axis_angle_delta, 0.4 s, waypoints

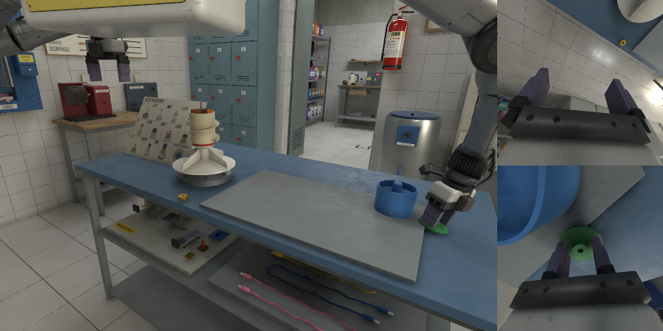R 339 -601 30, 6 21 -98, 62 -77 -13, 39. L 289 345 375, 0 0 -100, 0 -100 0, 94. Base. Camera -438 -314 404, 90 27 -33, 29 -96 1

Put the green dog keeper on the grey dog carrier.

right position: 0.0 0.0 -0.5; rotation: -0.92 0.38 -0.08 0.2
left position: 0.0 0.0 0.0
base: 0.0 0.0 0.0
